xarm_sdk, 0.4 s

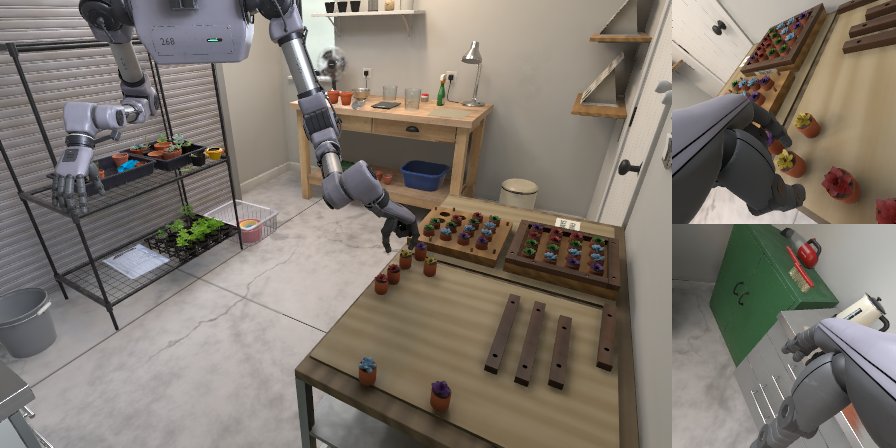R 259 -290 214, 0 -1 -100, 100 0 0, 96, tips 15 -12 123, 26 105 124, 5 106 125, -16 106 122, -40 102 103. L 368 518 93, 0 0 -100, 26 -97 0, 28, tips 15 -17 124, 23 -76 126, 5 -44 74, -11 -40 66, -27 -38 59. Base. Camera 1235 317 622, -88 4 -46, 5 100 -2
right.set_servo_cartesian([259.2, -290.2, 214.3, -179.9, 0.4, 90.0])
right.set_gripper_position(850)
right.move_thumb(15.0, -12.1, 123.1)
right.move_index(25.9, 105.4, 124.4)
right.move_middle(5.0, 106.3, 125.3)
right.move_ring(-16.1, 106.2, 121.7)
right.move_little(-39.7, 102.0, 103.2)
left.set_servo_cartesian([367.7, 518.0, 92.9, -179.8, 0.1, 15.0])
left.set_gripper_position(249)
left.move_thumb(14.7, -16.9, 124.1)
left.move_index(23.1, -76.3, 125.8)
left.move_middle(5.0, -43.7, 73.9)
left.move_ring(-11.3, -40.1, 65.7)
left.move_little(-27.1, -37.7, 59.2)
base.move(0.0, 0.0, 0.0)

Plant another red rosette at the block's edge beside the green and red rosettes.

right.set_servo_cartesian([259.3, -290.2, 214.4, -179.9, 0.3, 90.0])
left.set_servo_cartesian([434.5, 467.4, 87.0, -179.7, 0.0, 14.9])
left.set_gripper_position(246)
left.move_thumb(14.6, -16.7, 124.1)
left.move_index(22.8, -76.4, 125.7)
left.move_middle(5.0, -43.8, 73.7)
left.move_ring(-11.4, -40.1, 65.8)
left.move_little(-27.3, -37.7, 59.3)
